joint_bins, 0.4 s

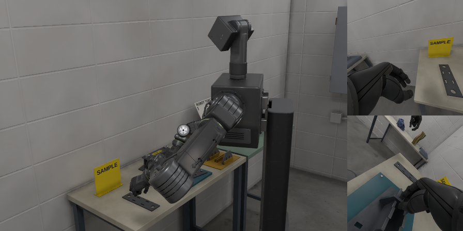R joints 0 54 -25 97 81 -49 -59, 403 -281 86, 3 0 -100, 44 90 1, 1, tips 13 33 105, 20 46 106, 6 47 105, -8 36 47, -18 35 43. L joints 39 65 -81 132 8 -53 108, 401 153 190, 7 -44 -89, -98 -19 1, 14, tips 13 -26 104, 20 -52 105, 5 -52 105, -9 -33 56, -18 -33 50. Torso joints 937. Base. Camera -82 1283 870, 28 -92 -29, -96 -28 -3

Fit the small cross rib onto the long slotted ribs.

128 126 127 124 128 129 125 0 128 128 128 128 128 128 128 128 128 128 128 128 128 128 128 128 128 128 128 128 128 128 45 128 128 128 128 128 128 128 128 128 128 128 128 128 128 128 128 128 128 128
